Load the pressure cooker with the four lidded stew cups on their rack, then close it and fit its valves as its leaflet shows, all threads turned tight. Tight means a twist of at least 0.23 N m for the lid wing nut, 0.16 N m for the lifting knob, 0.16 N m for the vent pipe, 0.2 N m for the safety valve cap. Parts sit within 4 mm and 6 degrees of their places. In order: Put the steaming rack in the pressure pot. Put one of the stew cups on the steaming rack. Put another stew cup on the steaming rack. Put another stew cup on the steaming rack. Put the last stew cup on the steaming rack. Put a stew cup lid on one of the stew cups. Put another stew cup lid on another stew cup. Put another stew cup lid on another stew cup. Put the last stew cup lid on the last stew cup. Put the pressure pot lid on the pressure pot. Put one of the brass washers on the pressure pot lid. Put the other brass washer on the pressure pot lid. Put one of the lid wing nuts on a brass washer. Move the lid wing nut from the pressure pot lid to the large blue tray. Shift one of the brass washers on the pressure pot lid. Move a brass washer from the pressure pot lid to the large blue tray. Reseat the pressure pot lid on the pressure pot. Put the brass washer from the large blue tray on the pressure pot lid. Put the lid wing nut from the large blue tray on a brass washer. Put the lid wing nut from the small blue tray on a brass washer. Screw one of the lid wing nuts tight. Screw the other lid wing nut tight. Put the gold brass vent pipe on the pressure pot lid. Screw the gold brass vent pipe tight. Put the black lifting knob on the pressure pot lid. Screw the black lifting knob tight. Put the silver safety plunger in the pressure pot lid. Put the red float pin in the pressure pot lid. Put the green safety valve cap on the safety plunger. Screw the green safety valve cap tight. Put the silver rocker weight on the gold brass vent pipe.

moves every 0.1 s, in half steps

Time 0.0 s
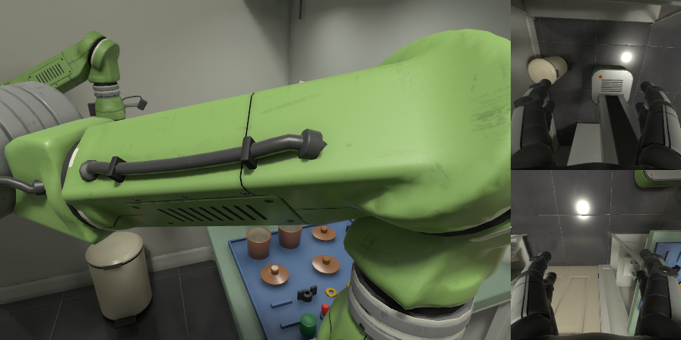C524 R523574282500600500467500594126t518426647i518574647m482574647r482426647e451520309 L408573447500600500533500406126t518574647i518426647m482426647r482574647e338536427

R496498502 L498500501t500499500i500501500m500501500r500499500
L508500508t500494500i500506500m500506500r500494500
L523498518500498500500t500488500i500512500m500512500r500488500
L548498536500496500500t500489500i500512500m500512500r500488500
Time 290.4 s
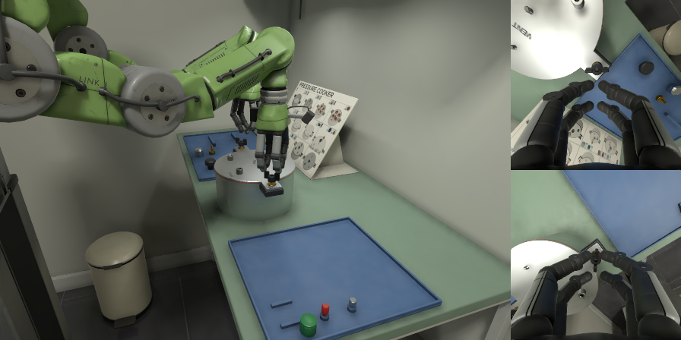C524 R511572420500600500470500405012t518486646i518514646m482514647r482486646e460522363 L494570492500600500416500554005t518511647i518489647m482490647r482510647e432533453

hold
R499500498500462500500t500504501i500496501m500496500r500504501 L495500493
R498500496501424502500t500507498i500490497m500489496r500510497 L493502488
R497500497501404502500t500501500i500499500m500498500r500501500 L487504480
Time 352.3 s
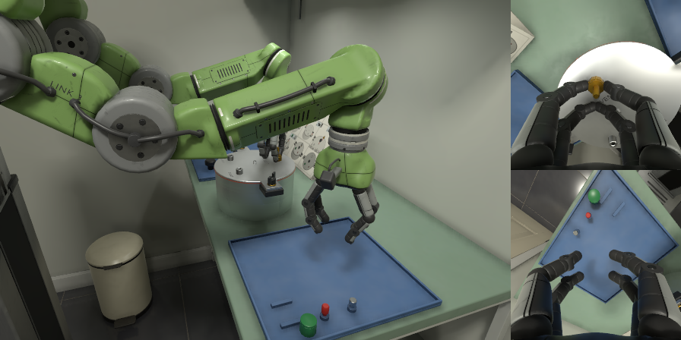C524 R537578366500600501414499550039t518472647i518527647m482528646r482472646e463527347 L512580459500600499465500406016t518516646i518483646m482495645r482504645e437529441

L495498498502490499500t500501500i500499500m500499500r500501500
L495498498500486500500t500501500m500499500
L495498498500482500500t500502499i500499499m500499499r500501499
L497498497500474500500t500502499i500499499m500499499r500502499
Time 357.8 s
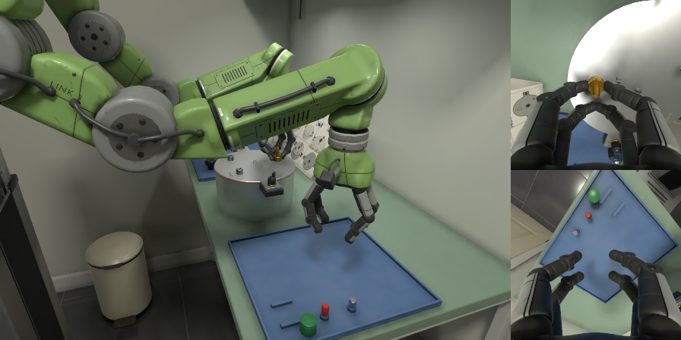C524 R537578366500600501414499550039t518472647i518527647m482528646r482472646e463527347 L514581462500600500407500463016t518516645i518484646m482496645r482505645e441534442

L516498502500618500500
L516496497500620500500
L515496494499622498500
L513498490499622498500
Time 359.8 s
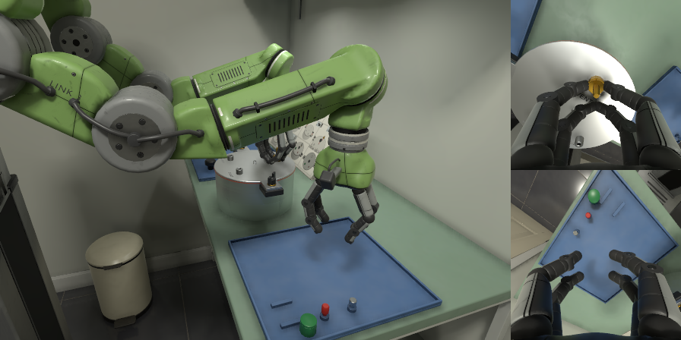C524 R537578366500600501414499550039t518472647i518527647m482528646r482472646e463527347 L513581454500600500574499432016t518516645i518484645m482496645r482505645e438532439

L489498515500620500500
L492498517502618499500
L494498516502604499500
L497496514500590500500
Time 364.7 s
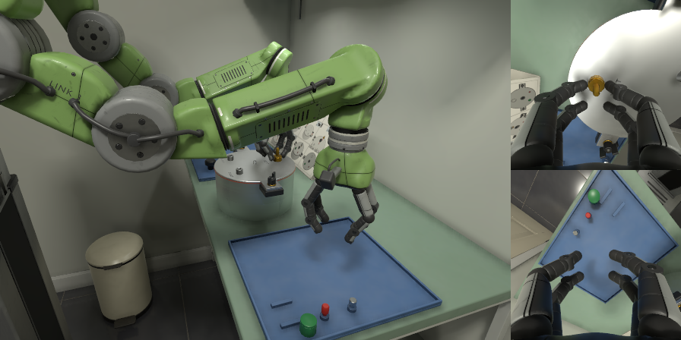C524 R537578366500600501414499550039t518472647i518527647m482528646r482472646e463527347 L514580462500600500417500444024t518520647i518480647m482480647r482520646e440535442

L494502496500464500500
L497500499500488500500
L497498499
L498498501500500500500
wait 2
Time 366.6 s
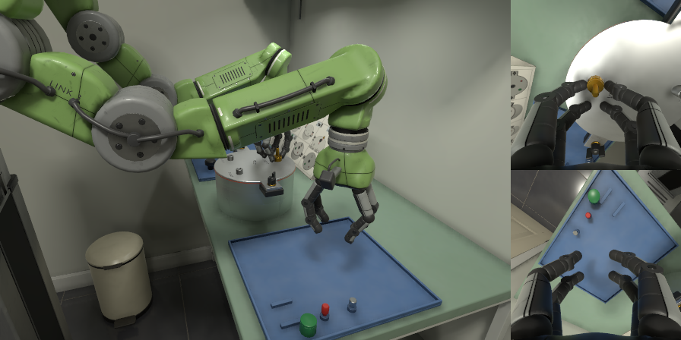C524 R537578366500600501414499550039t518472647i518527647m482528646r482472646e463527347 L513580461500600500428500431024t518520647i518479647m482487647r482513647e440535442

Lm500505500r500495500
Lm500505500r500496500
Lm500505500r500496500
Lm500505500r500495500
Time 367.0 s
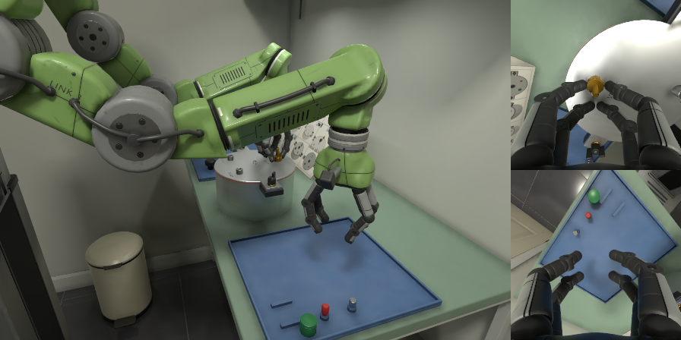C524 R537578366500600501414499550039t518472647i518527647m482528646r482472646e463527347 L513580461500600500428500431024t518520646i518479647m482492647r482508646e440535442

Lm500504500r500495500
L498498501500502500500t500494498i500510497m500509496r500492496
L500498500500506500500t500481492i500527488m500525484r500476485
L500498500500514500500t500472485i500541476m500538471r500464472
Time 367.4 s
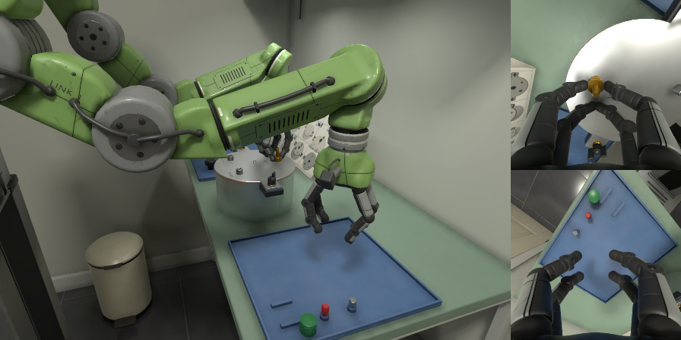C524 R537578366500600501414499550039t518472647i518527647m482528646r482472646e463527347 L513581461500600500426500433019t518517645i518482646m482495646r482505645e440535442

L501498502500532500500t500471484i500542473m500539468r500462470
L504498505500552500500t500471484i500542473m500539469r500462470
L509498505500582500500t500472485i500542474r500462471
L513496505499606498500
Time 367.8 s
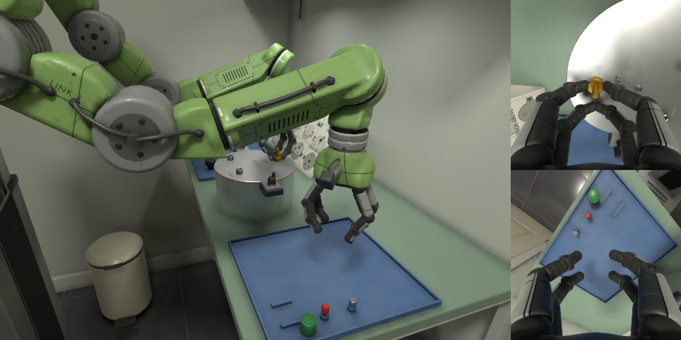C524 R537578366500600501414499550039t518472647i518527647m482528646r482472646e463527347 L515581462500600500404500472016t518516645i518483645m482496645r482505645e441534442

L516498502499618498500
L516498497499620498500
L515496494500620500500
L513498490500622500500
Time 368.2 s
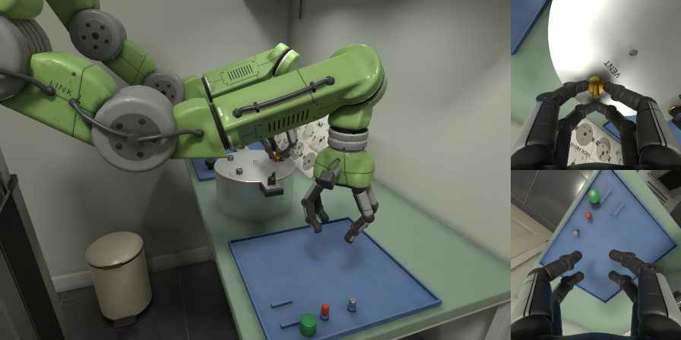C524 R537578366500600501414499550039t518472647i518527647m482528646r482472646e463527347 L518581462500600500415500553016t518516645i518483645m482496645r482505645e444532443

L512498486500622500500
L508496483499620498500
L506496482499620498500
L502498480499620498500
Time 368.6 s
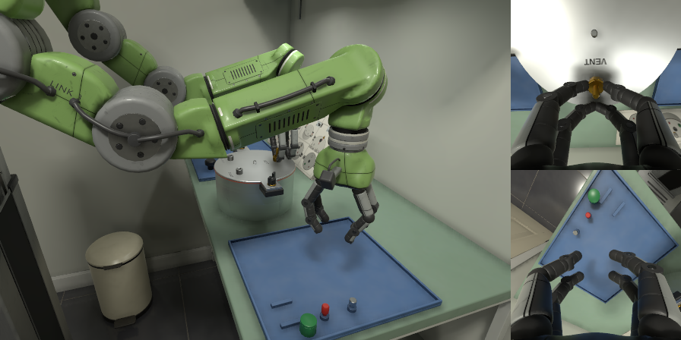C524 R537578366500600501414499550039t518472647i518527647m482528646r482472646e463527347 L520581459500600500485500599016t518516645i518484645m482496645r482505645e445530442

L498498479500622500500
L493498479500622500500
L490498481500620500500
L486498482500620500500
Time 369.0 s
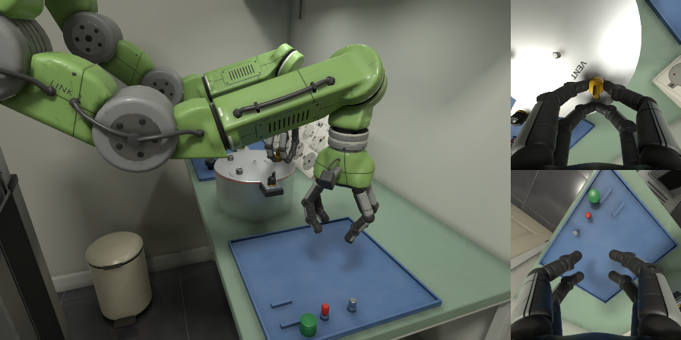C524 R537578366500600501414499550039t518472647i518527647m482528646r482472646e463527347 L519581455500600500565500576016t518516645i518484645m482496645r482505645e444530440

L483498486500622500500
L480498489500620500500
L480498493498620501500e488508497
L479498496498620501500
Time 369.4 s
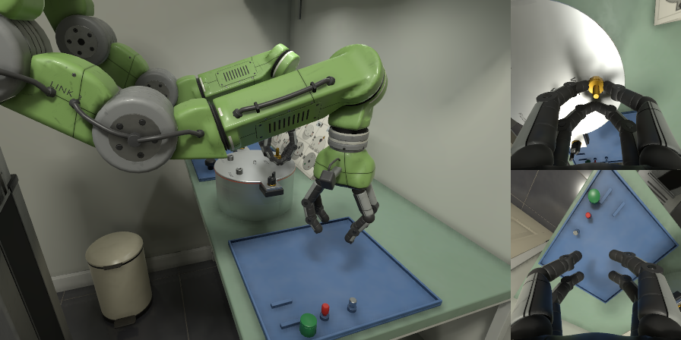C524 R537578366500600501414499550039t518472647i518527647m482528646r482472646e463528347 L516581453500600500600500501016t519516645i518484645m482496645r482505645e441531439

L478498501500622500500
L478498505500622500500
L480498509500620500500
L483498512500620500500
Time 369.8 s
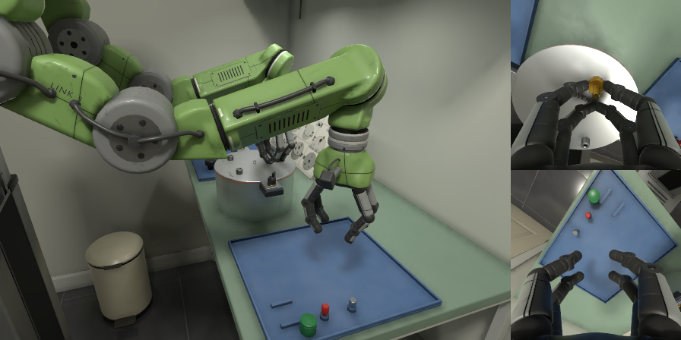C524 R537578366500600501414499550039t518472647i518527647m482528646r482472646e463528347 L513581455500600500566500425016t519516645i518484645m482496645r482505645e438531439

L487498514500622500500
L489498515500620500500
L494498518500622500500
L496498517499614498500
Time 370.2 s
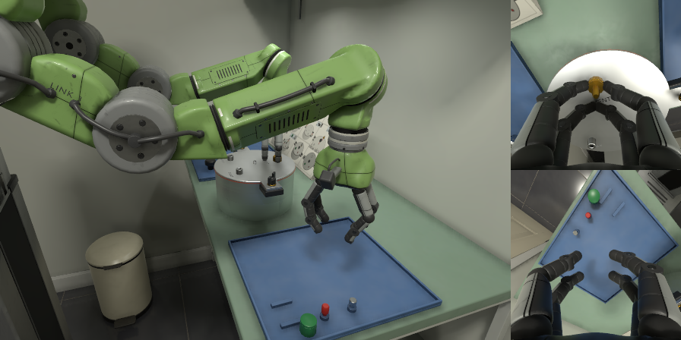C524 R537578366500600501414499550039t518472647i518527647m482528646r482472646e463528347 L512581458500600500487500401016t518516645i518484645m482496645r482505645e437530440

L498496510499574498500
hold
hold
L496496500500500500500
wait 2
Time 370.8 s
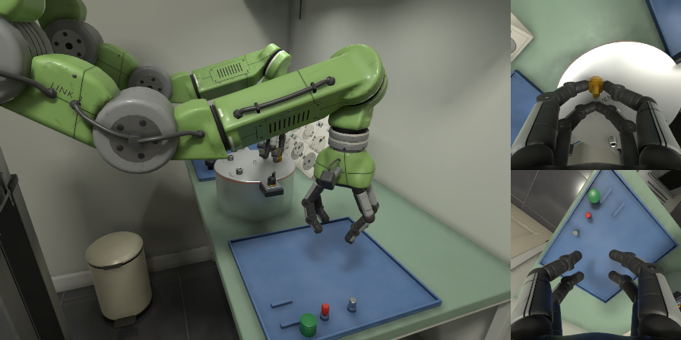C524 R537578366500600501414499550039t518472647i518527647m482528646r482472646e463528347 L512581459500600500465499406016t519516645i518484645m482496645r482505645e437528441

L495498498502496499500t500478489i500532483m500531479r500470480
L495496498502492499500t500492497i500512496m500512495r500489495
L494496496500488500500t500501500i500500501m500499500r500500501
L494498496500484500500t500501500i500499500r500501500
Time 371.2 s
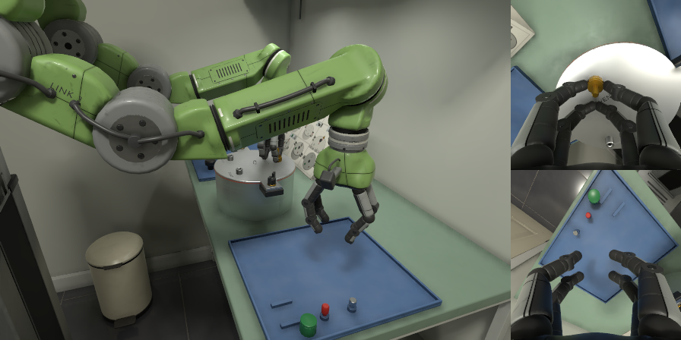C524 R537578366500600501414499550039t518472647i518527647m482528646r482472646e463528347 L512581459500600500470500405019t519517645i518482646m482494646r482506646e437529440

L496498495500474500500t500502500i500500499m500499499r500501499
L495498493500460500500t500502500i500500499m500499499r500502499
L498494490500428500500t500503500i500499499m500498500r500502500
L500490485500398500500m500498500r500502500
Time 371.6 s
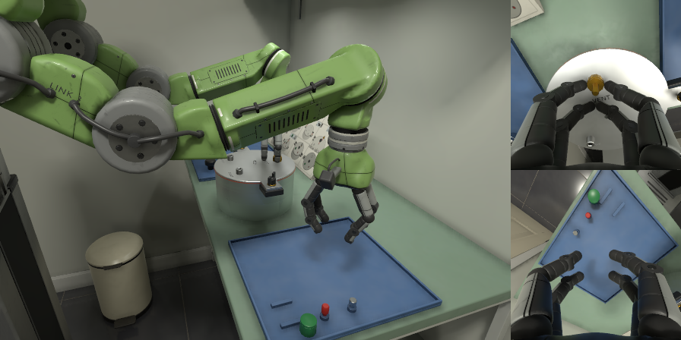C524 R537578366500600501414499550039t518472647i518527647m482528646r482472646e463528347 L511580458500600500499500400024t519519645i518479646m482492646r482508645e437530440

L506486482500380500500t500501500
L506488482500378500500m500493500r500507500
L509492485500378500500t500499501i500501501m500489501r500510501
L512498488500378500500r500510501
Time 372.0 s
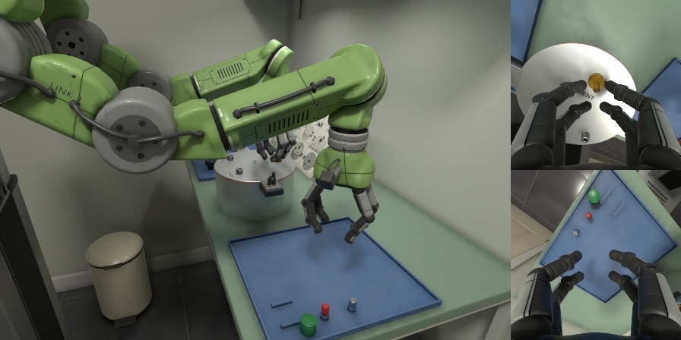C524 R537578366500600501414499550039t518472647i518527647m482528646r482472646e463528347 L513578454500600500582500442025t519520646i518479646m482484646r482516646e438531439

L515502494500376500500t500500501
L516508497502378499500m500497500
L515510500502382499500
L512508502500394500500
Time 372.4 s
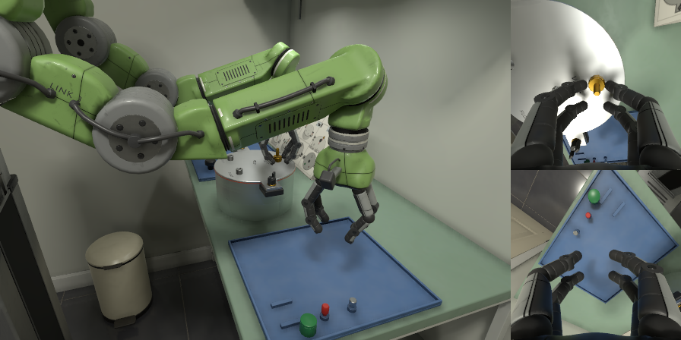C524 R537578366500600501414499550039t518472647i518527647m482528646r482472646e463528347 L516580453500600501599500513024t519520646i518480647m482480647r482520646e442531439

L508504503499428498500
L503502501499464498500
L498500501500486500500
hold
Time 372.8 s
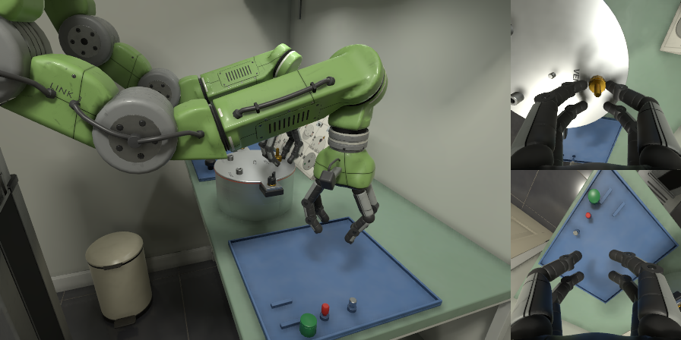C524 R537578366500600501414499550039t518472647i518527647m482528646r482472646e463528347 L518581454500600500588500547025t519521647i518480647m482480646r482520646e443531439

hold
hold
L498498501499502498500i500505500m500505500r500496500
hold
L498500501502502499500i500505500m500505500r500496500
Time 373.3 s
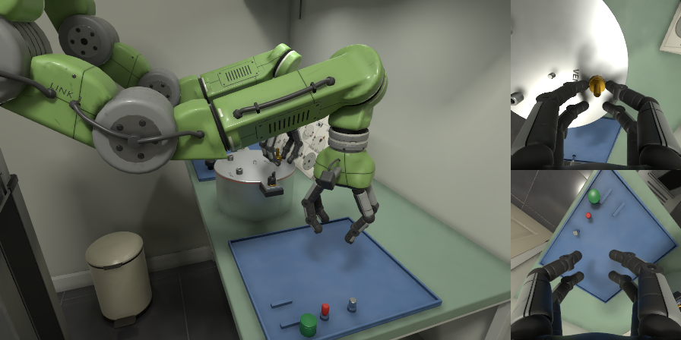C524 R537578366500600501414499550039t518472647i518527647m482528646r482472646e463528347 L518581454500600500589500546022t519521647i518482647m482483647r482518646e443531439

Li500501500m500505500r500496500
Lm500505500r500496500
L498498501m500505500r500496500
Lm500505500r500495500
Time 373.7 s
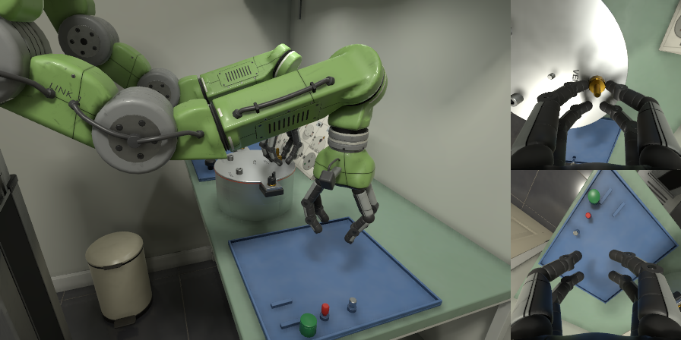C524 R537578366500600501414499550039t518472647i518527647m482528646r482472646e463528347 L518581454500600501589500545022t519521647i518482647m482487647r482514646e443531439

Lm500505500
Lm500505500r500495500
Lm500505500r500495500
Lr500495500
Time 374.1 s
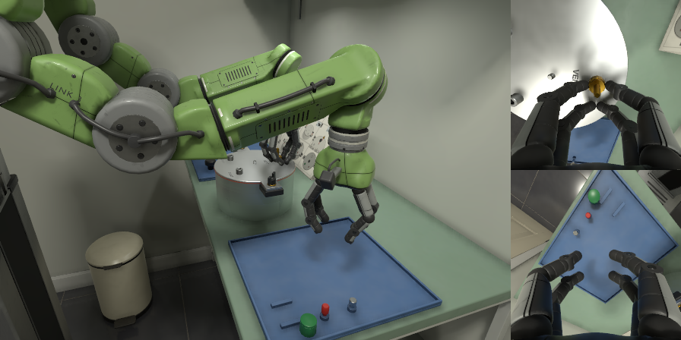C524 R537578366500600501414499550039t518472647i518527647m482528646r482472646e463528347 L518581454500600501589500545022t519521647i518482647m482493647r482509647e443531439

Lt500495499i500509497m500507497r500493497
L497498499500506500500t500482493i500526488m500524486r500477487
L496498500500514500500t500472486i500540475m500537472r500464473
L493498499499532498500t500470483i500543471m500540468r500461469
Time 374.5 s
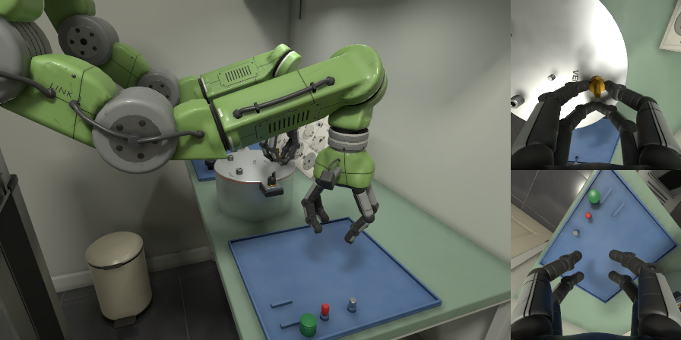C524 R537578366500600501414499550039t518472647i518527647m482528646r482472646e463528347 L518581454500600501591500541017t519518646i518485646m482496646r482506645e443531439

L490498498499552498500t500470483i500543471m500540468
L486498497500576500500t500471484
L482498499500594500500
L481498502500604500500
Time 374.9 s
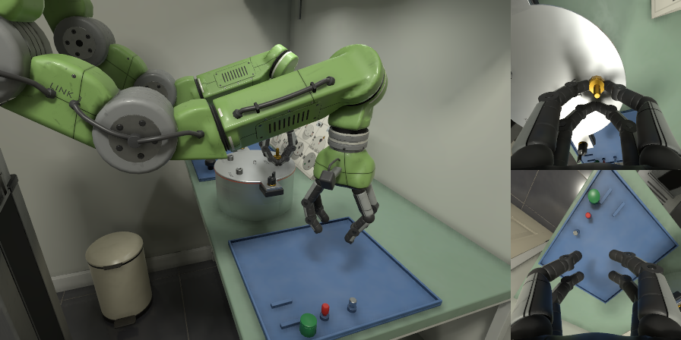C524 R537578366500600501414499550039t518472647i518527647m482528646r482472646e463528347 L516581453500600500600500503016t519517645i518485646m482496645r482505645e440532439

L482498503500604500500
L486498504500584500500
L491498504500562500500
L493496503500548500500
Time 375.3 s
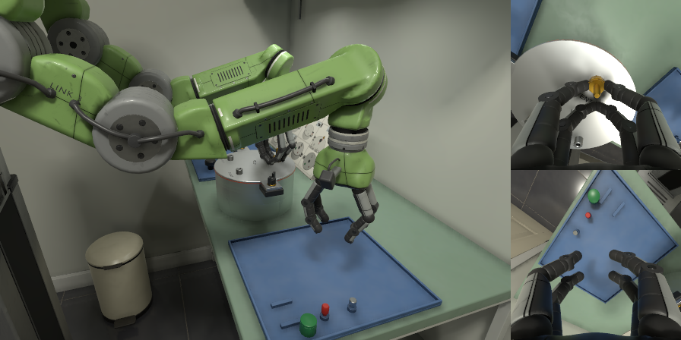C524 R537578366500600501414499550039t518472647i518527647m482528646r482472646e463528347 L513581454500600500579500438016t519517645i518485646m482496645r482505645e438531439

L493496503502546499500
L493498503502546499500
L495496504500546500500
L495496504500544500500
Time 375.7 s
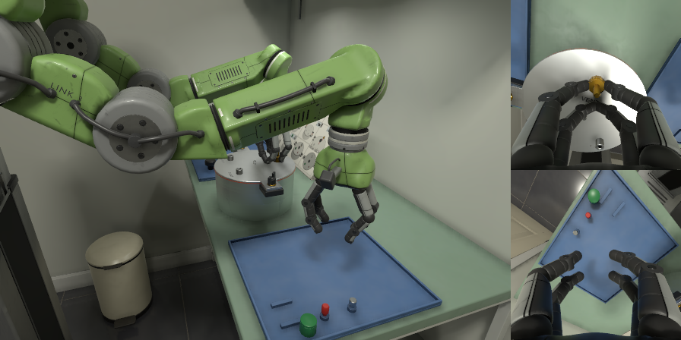C524 R537578366500600501414499550039t518472647i518527647m482528646r482472646e463528347 L512581455500600500555500416016t519517645i518485646m482496645r482505645e437531439

L495496504500544500500
L495496504500546500500
L495496504500546500500
L495496504499546498500
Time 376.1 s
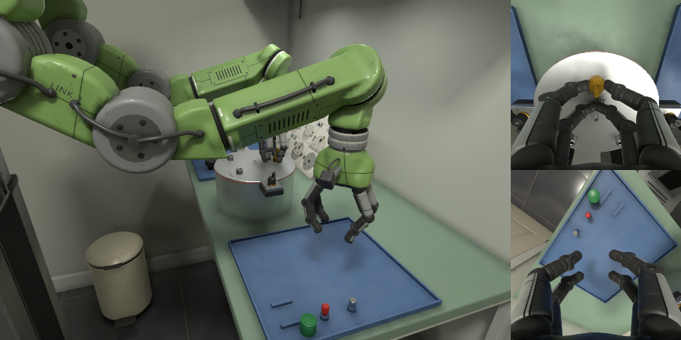C524 R537578366500600501414499550039t518472647i518527647m482528646r482472646e463528347 L511581457500600500526500403016t520517645i518485646m482496645r482505645e437530440

L498498505499544498500
L499498503500528500500
L497496499500512500500
hold
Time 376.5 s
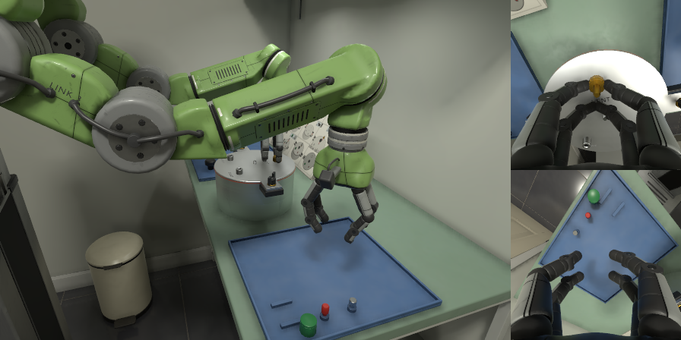C524 R537578366500600501414499550039t518472647i518527647m482528646r482472646e463528347 L511581458500600500506500400016t520517645i518485646m482496645r482505645e437530440

Lt498471485i501543472
Lt498478490i501534481m500532479r500469480
Lt499492497i500513495m500512494r500488494
Lt500501500i500500501m500499500r500501500
L499498498t500501500i500499500
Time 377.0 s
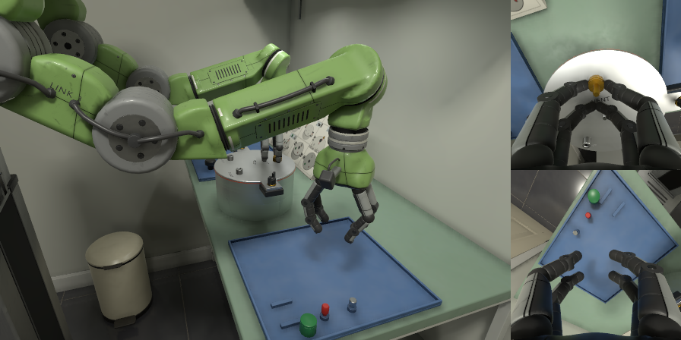C524 R537578366500600501414499550039t518472647i518527647m482528646r482472646e463528347 L511581458500600500506500400018t520518646i518483647m482495646r482507646e437530440

Lt500502500i500499500m500499500r500501500
Lt500502500i500499499m500499500r500501500
Lt500505500i500498499m500495500r500505500
Lt499504500i500497499m500489500r500511500
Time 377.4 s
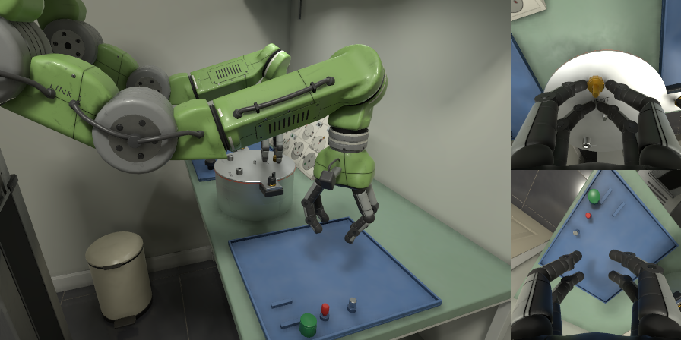C524 R537578366500600501414499550039t518472647i518527647m482528646r482472646e463528347 L512581457500600500506500400026t520522646i518480647m482491646r482510646e437529440

Lm500487500r500511500
Lt499499501i500499500r500508501
Lt499498501i500501500r500504501
hold
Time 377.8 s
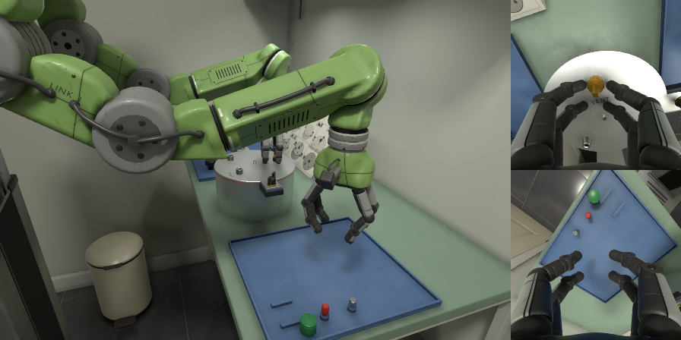C524 R537578366500600501414499550039t518472647i518527647m482528646r482472646e463528347 L511581457500600500506500400026t518522647i518479646m482480646r482520647e437530440

Lr500501500
Lr500501500
hold
L497496499t500503500i500497500m500496500r500504500
L497478499t500508500i500491500m500491500r500509500
L496460502t500508500m500491500
L489442509502492499500r500506500
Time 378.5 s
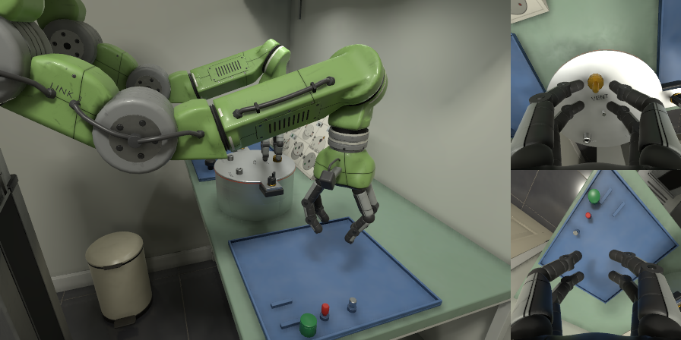C524 R537578366500600501414499550039t518472647i518527647m482528646r482472646e463528347 L511577457500600500505500400039t518528647i518473646m482473646r482527647e437528440

L477438518500476500500
Re503502501 L457450536500444500500e479478511
L440468554498412501500
L428486566498394501500
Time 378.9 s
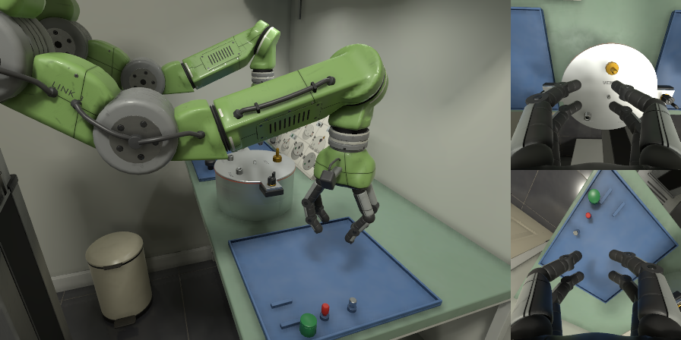C524 R537578366500600501414499550039t518472647i518527647m482528646r482472646e463528347 L506568463501600500532500405043t518530647i518470646m482470646r482530647e432525442

L423498570501388502500
L423502570501388502500
L424504572501388502500
L423508570499390503500
